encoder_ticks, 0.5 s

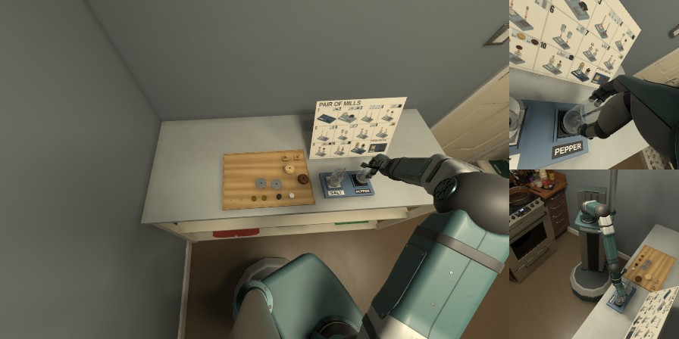R joints -30 55 89 -1 0, 615 340 125, 0 0 -100, 87 50 0, 49, tips 15 12 124, 24 76 125, 6 77 125. Torso joints 772. Base. Head 62 62. Camera -29 230 885, 22 42 -88, 88 -47 0
1705,2674,3063,2034,2049,49,15,12,124,24,76,125,6,77,125,772,0,0,2048,2754,2753

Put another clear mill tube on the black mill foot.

1705,2690,3057,2025,2048,35,16,26,123,23,70,125,6,69,124,772,0,0,2048,2753,2753
